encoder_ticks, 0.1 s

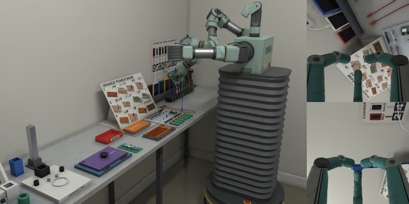R joints 126 -12 -114 122 97 -145 45, 497 86 470, 100 0 3, 3 51 -86, 15, tips 0 -16 132, 13 7 132, -14 8 132. L joints 93 43 -106 137 67 -103 133, 513 173 238, 73 0 -68, -68 0 -73, 36, tips 0 26 132, 22 -13 133, -23 -13 132. Torso joints 385. Base. Camera -472 1923 679, 52 -80 -29, -84 -54 0
3486,1914,746,3442,3149,397,2560,15,0,-16,132,13,7,132,-14,8,132,3111,2535,845,3605,2811,871,3566,36,0,26,132,22,-13,133,-23,-13,132,385,0,0,2048

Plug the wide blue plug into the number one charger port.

3531,1953,810,3424,3126,436,2443,1,0,-8,127,2,0,123,-3,1,124,3113,2482,840,3609,2841,821,3633,36,0,26,132,23,-13,132,-23,-13,132,386,0,0,2048
